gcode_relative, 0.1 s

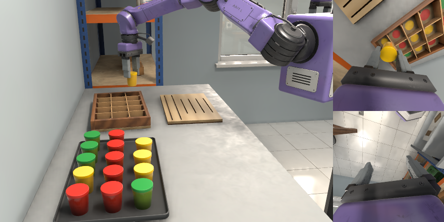R 383 -398 301, 0 0 -100, 0 100 0, 94. L 590 478 135, -1 0 -100, -40 92 1, 44. Base. Camera -525 1014 425, 79 -50 -35, -53 -85 -1

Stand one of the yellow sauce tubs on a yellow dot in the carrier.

T2 G91 G1 X0.8 Y-0.1 Z-3.9 A0.0 B0.0 C0.0 S41.6
